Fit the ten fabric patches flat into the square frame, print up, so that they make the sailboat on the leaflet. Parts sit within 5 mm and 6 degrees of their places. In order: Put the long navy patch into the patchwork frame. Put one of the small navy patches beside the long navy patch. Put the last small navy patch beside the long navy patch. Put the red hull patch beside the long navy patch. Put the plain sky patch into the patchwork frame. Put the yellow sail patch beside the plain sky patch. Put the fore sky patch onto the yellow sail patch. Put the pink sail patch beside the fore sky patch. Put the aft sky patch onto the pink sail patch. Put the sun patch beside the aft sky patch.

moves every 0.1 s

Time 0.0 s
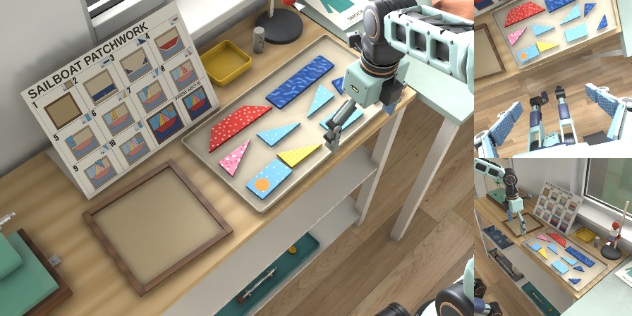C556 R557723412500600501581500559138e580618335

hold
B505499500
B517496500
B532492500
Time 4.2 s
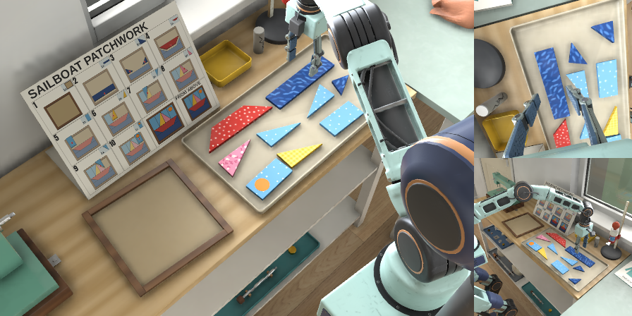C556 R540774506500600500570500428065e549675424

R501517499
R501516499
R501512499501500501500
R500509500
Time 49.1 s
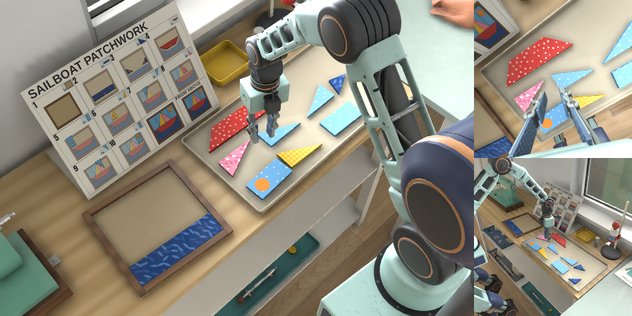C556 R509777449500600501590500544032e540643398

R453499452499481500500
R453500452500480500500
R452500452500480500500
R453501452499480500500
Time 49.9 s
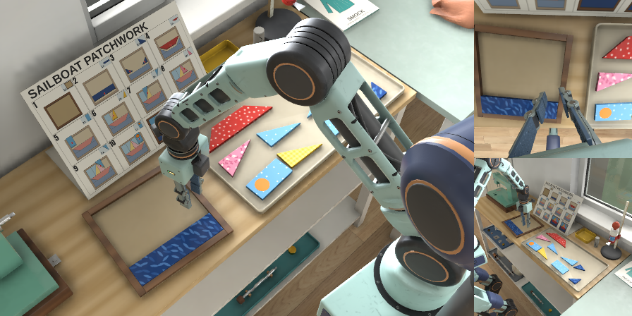C556 R467779407500600501549499587032e522644381

R451505451499480501500
R453505452500480500500
R453506452500481500500
R459505458500484501500
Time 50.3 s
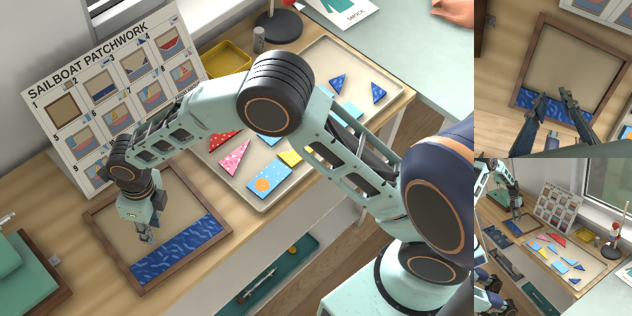C556 R446781386500600501522499598032e510651373

R468504468500488501500
R478503478500493501500
R485502485499496501500
R492501493
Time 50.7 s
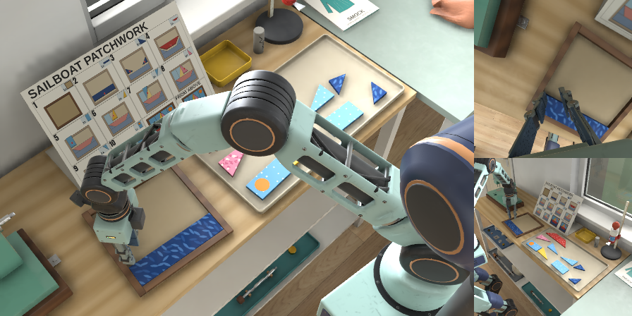C556 R438782378500600500512500599032e505656368

R497500498
R500500499500500500500
hold
R500500500
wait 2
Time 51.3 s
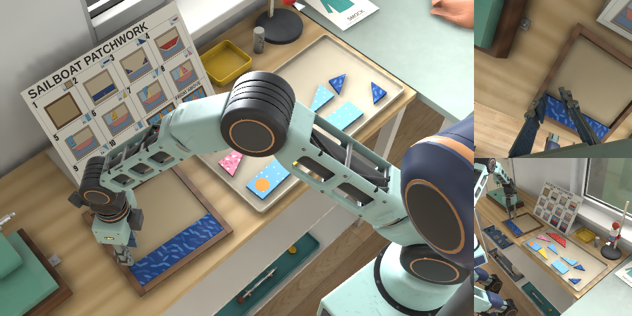C556 R437782377499600500512500599032e505656368

R507495507500503500517
R515490516500507500500
R525486526500511500500
R533486534500514500500
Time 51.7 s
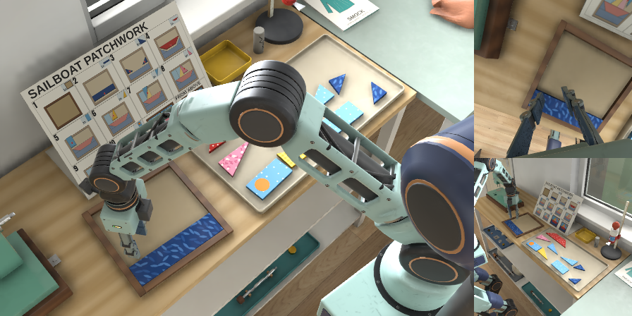C556 R442779382499600500519500598044e509651370

R540489541500517500500
R545493546500519500500
R548495549500520499500
R548495549500520499500
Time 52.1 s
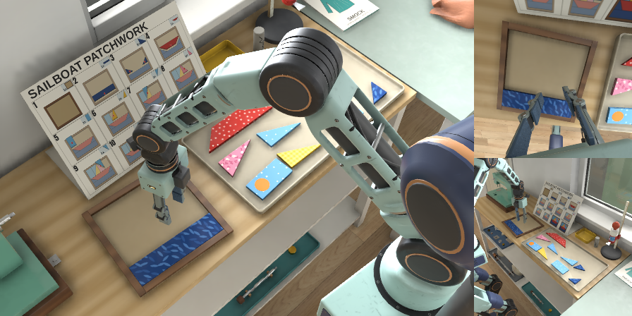C556 R460775400499600501544500590049e520643377

R547496548499520499500
R547496548500520500500
R547497548500520500500
R547498547500519499500
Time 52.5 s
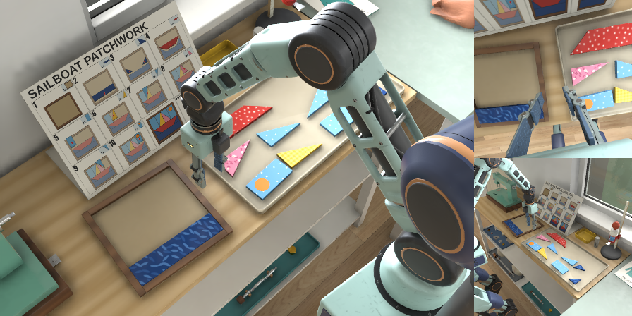C556 R483773424498600500572501570049e530640385

R547499548500519499500
R546499548500520500500
R547500548500520500500
R548501549500520499500
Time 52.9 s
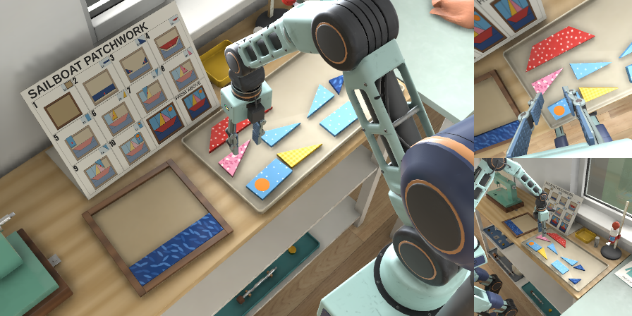C556 R504773444499600500589501546049e539640393

R548502549500520499500
R548503549500520500500
R547503549501520500500
R546504548501520500500
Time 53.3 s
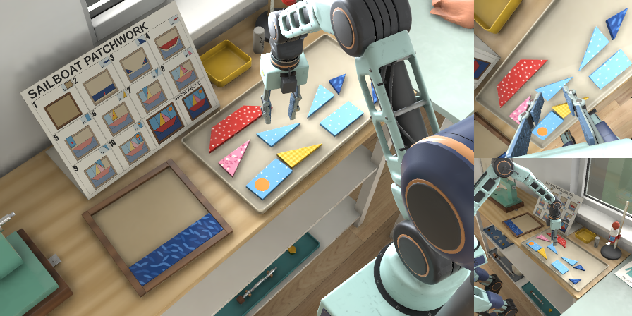C556 R526774466499600500599501517049e546645404

R546504547501520500500
R548505548501520500500
R547505549500520500500
R547506548500519500500
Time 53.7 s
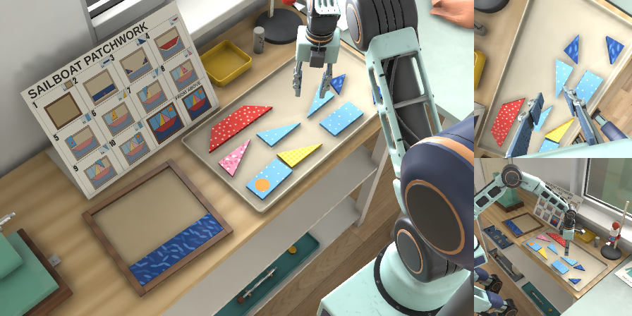C556 R544775484499600500600501490049e554656415

R540506541501516500500
R532504532501512499500
R521502522501507499500
R513502514501503500500
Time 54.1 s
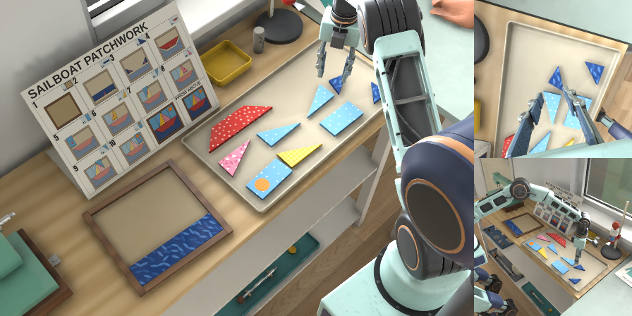C556 R561777501499600500595501468049e560667423

R507501507501501500500
R503500503
hold
R500500501
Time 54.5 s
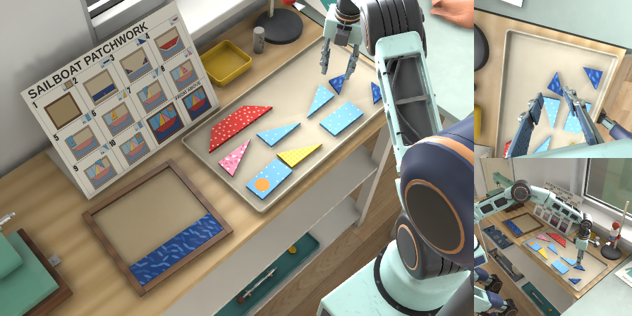C556 R563778503499600500594501467049e561668424

hold
hold
hold
R503508502
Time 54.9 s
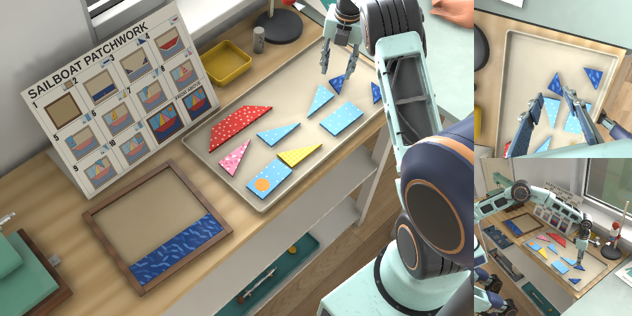C556 R563778503499600501595501467049e561668424

R505516504
R504519503
R501516502
R499511501
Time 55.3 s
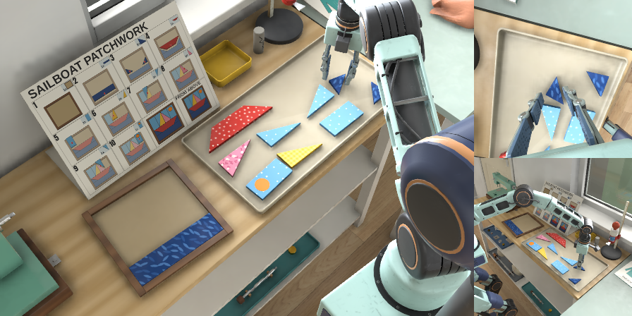C556 R564785504499600500595501467049e562673427

R500508500500500500483
hold
R500501500
hold
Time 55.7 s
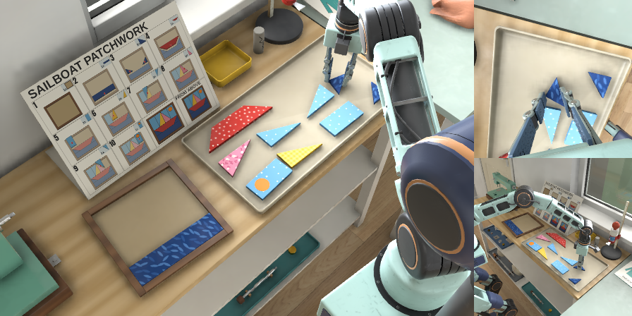C556 R564787504499600500595501467035e562675427

R500499500
R500495500
R499488499
R493488492500497500500
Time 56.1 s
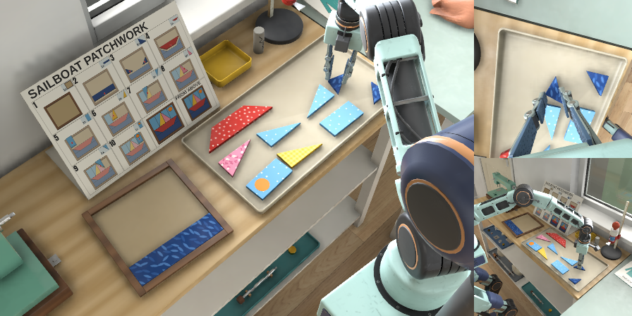C556 R564783504499600500595501468032e562673427

R485492485500493500500
R474494475500490500500
R467494466500487500500
R459493458500483500500
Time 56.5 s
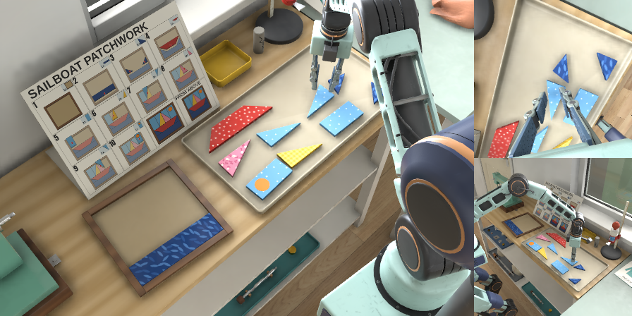C556 R551781492499600501599501485032e557663420

R455494454500481500500
R452494451500480500500
R451495450499479500500
R451495450499479499500
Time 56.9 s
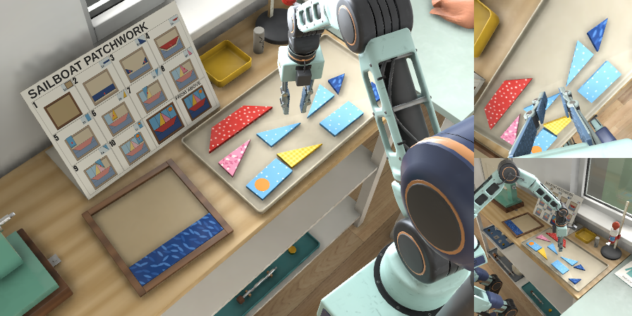C556 R533779473499600501599501511032e549650409

R452497451499480499500
R451497450499480500500
R452497451499480500500
R453498452500480500500
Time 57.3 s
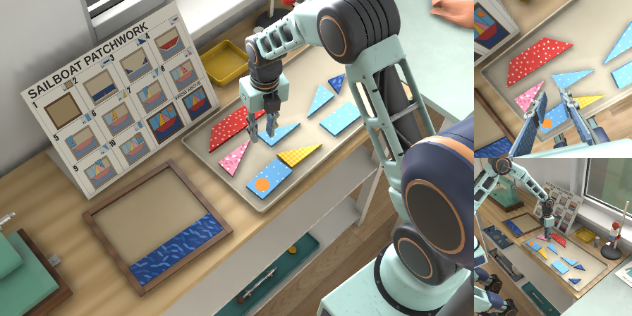C556 R509777450500600501590500544032e540644398

R453499451500480500500
R451500450499480500500
R452501451499480500500
R452502451499480500500
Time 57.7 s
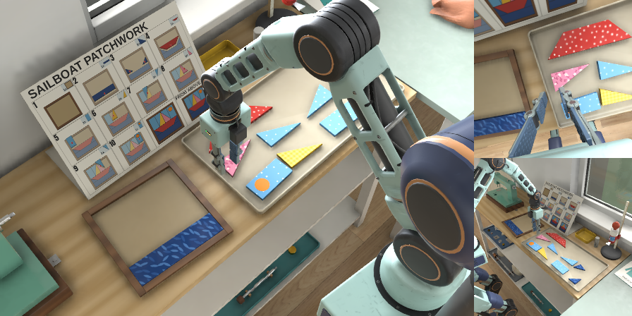C556 R488777429500600501573500569032e531642389

R452502451500481500500
R451503451500480500500
R453504452500480501500
R452505451499480501500
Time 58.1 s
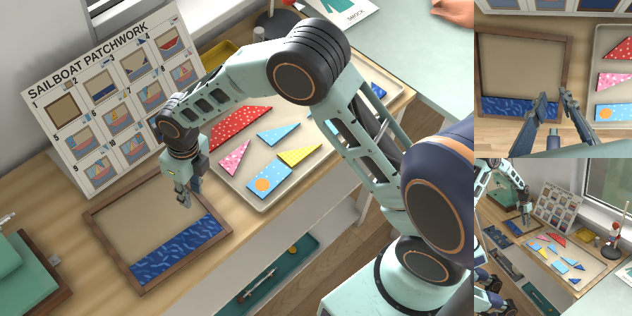C556 R467779407499600501549500587032e522644380

R452505451499480500500
R453505452500480500500
R453505453500481501500
R459505459500484501500
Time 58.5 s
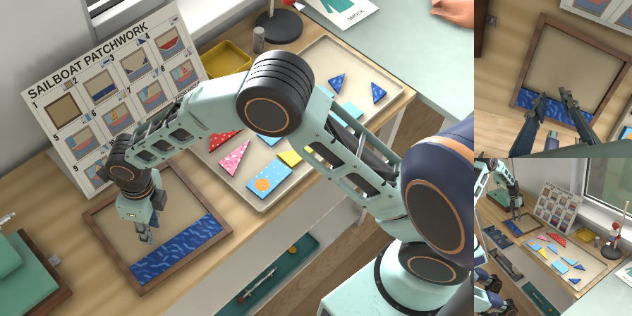C556 R446781387500600500522500598032e510651373

R469504468500489501500
R478503477500493501500
R486502486500496501500
R492501493
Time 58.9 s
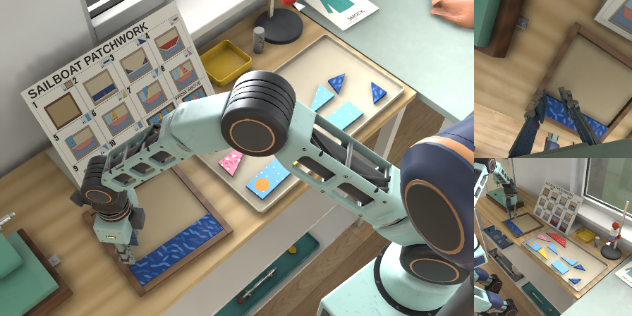C556 R438782378499600501512499599032e505656368

R497500497
hold
hold
hold
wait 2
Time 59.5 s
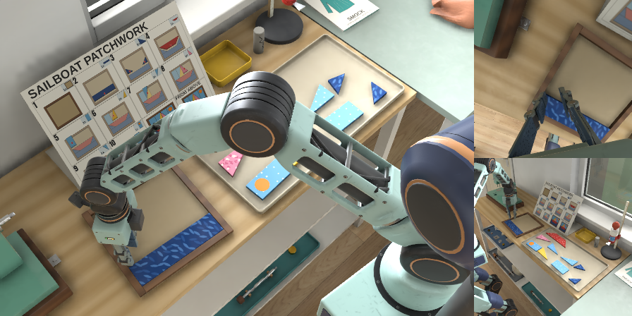C556 R437782377499600501512500599032e505656368

R506495507500503500517
R515490516500507500500
R525486526500511500500
R533486534500514500500
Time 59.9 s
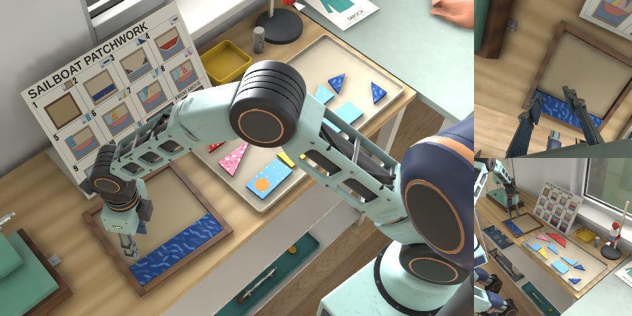C556 R443778384499600501522500598049e509651370

R540489541499516499500
R546492548499519499500
R548495550500520500500
R548496549500520500500
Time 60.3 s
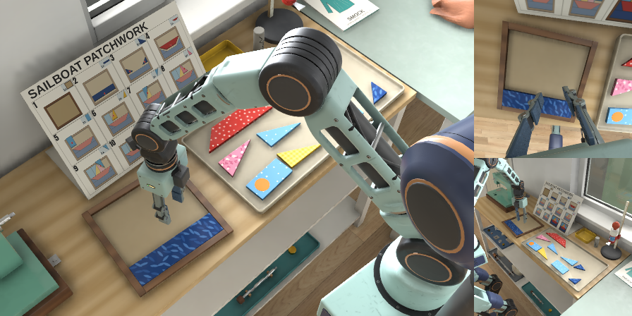C556 R460775400499600500543500590049e520643377

R548496548500520499500
R547496549500520499500
R547497549500521499500
R547498549500520500500
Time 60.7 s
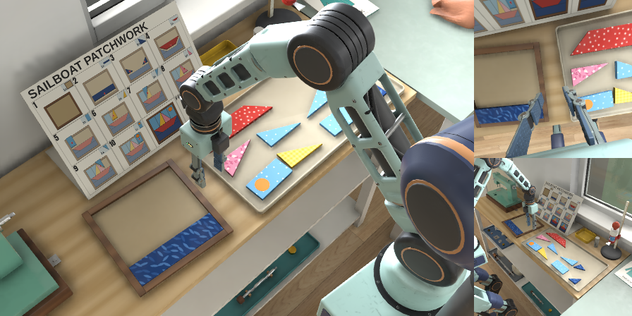C556 R481773422499600500569501573049e530640385

R547499548500519500500
R547499548500520499500
R547500548500520499500
R547501549500520500500
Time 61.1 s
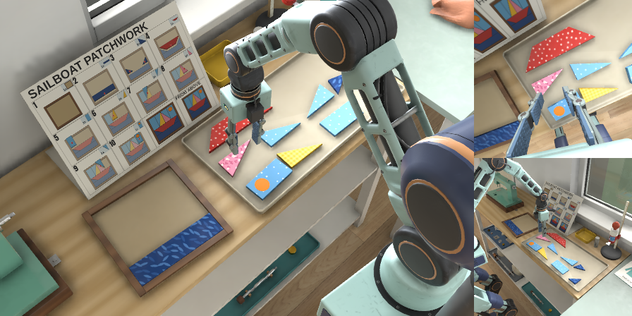C556 R501773442499600500587501549049e538641393

R548502549500520500500
R548503550500520500500
R546503548501520500500
R546503548501520499500
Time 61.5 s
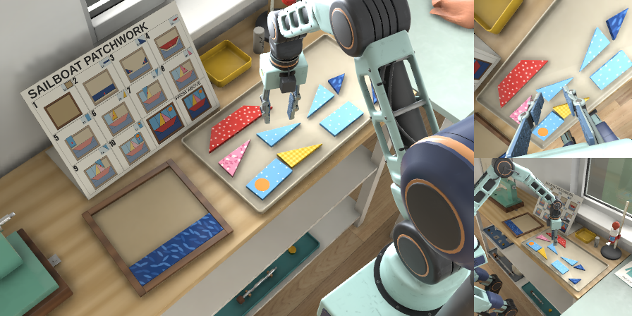C556 R525774466499600500599501517049e546646404

R547504549500520499500
R547505550500520500500
R548506549501520500500
R547506547501520500500
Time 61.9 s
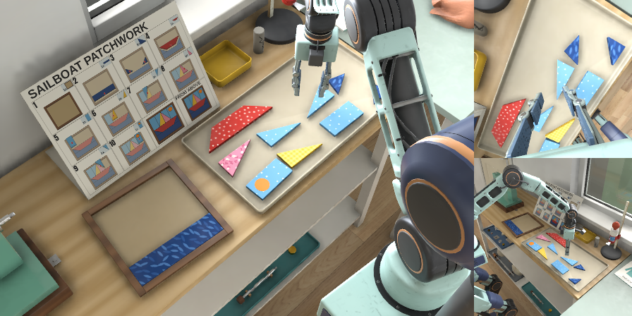C556 R546776487499600500599501487049e553656415

R540505541501516500500
R532504533501512500500
R521503523501507500500
R514502515501504500500
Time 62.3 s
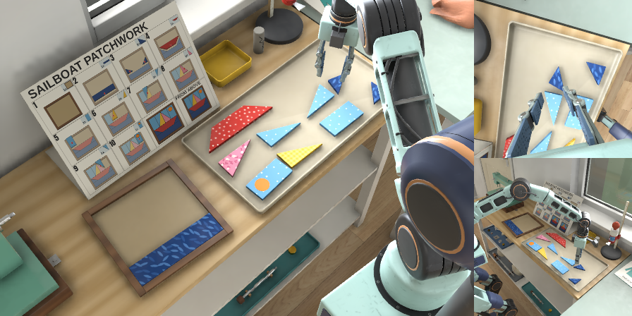C556 R560777502499600500595501468049e560667424

R507501508
hold
hold
R500500500
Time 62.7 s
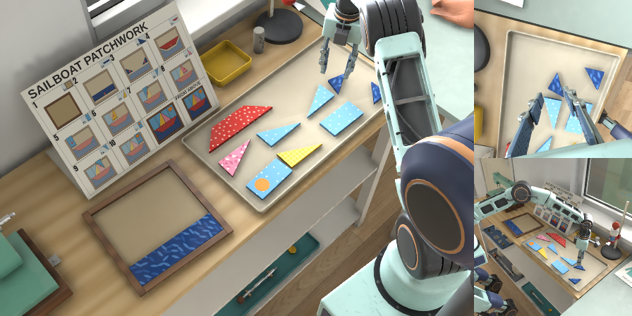C556 R562778504499600500594501467049e561669425

hold
hold
hold
R503508502500499500500
R505515503
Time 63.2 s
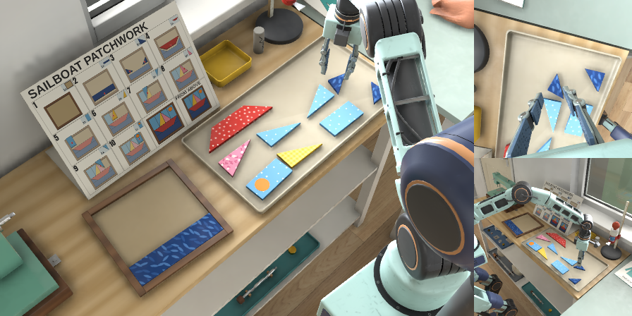C556 R563779504499600501595501468049e562670425

R504518502
R501516500
R500512499
R500508500500500500483
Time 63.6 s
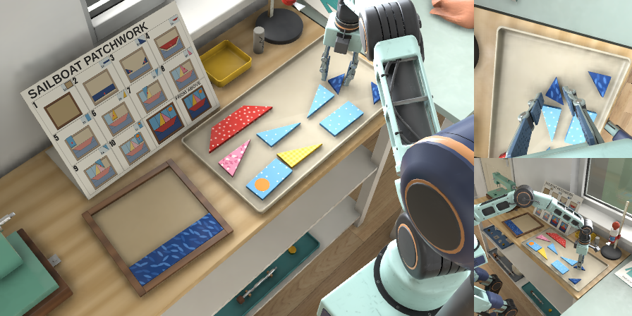C556 R564786504499600500595501468049e562674427

R500504500
hold
hold
hold
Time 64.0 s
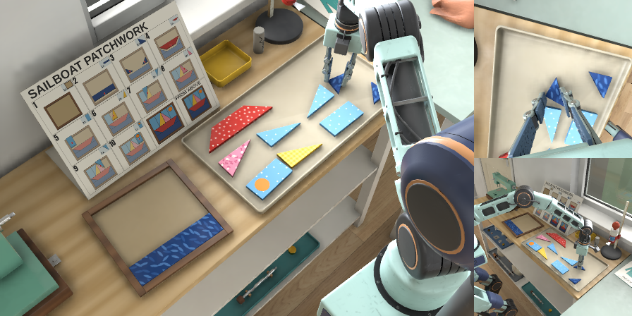C556 R564786504499600501595501468031e562675427

hold
R500500500
R500495500
R500494500
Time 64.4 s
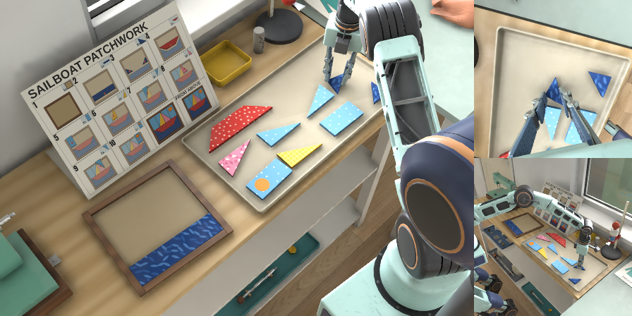C556 R564786504499600500595501468032e562674427

hold
hold
R500496500500500500517
R500492500
